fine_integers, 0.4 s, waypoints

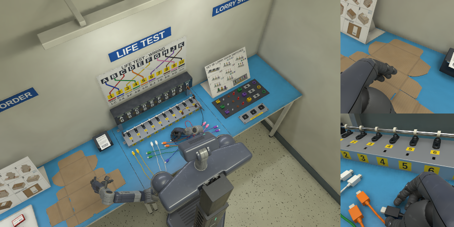R 487 -94 16, -4 64 -77, 100 6 0, 12, tips 16 28 125, 15 66 125, 6 44 74, -10 40 66, -21 39 60. L 408 500 180, 49 -42 -77, -65 -76 0, 96, tips 15 12 123, 21 -106 124, 4 -106 125, -13 -107 122, -28 -104 102. Base. Camera -353 357 1855, 48 -25 -84, -53 -85 -5
48736,-9353,1598,-17610,-18605,-6358,1182,1649,2820,12487,1495,6625,12510,640,4379,7403,-976,4021,6616,-2148,3871,5986,40765,50022,18014,25823,-9438,9348,9600,1504,1199,12308,2111,-10567,12423,401,-10620,12530,-1255,-10690,12154,-2815,-10437,10222,0,0,0

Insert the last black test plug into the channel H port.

48686,-9251,1397,-17697,-18567,-6377,436,1426,3410,12389,1495,6225,12510,633,4385,7419,-979,4028,6555,-2105,3881,5911,40808,50001,18020,25828,-9441,9345,9600,1504,1199,12308,2111,-10567,12423,401,-10620,12530,-1255,-10690,12154,-2815,-10437,10222,-5,-3,0
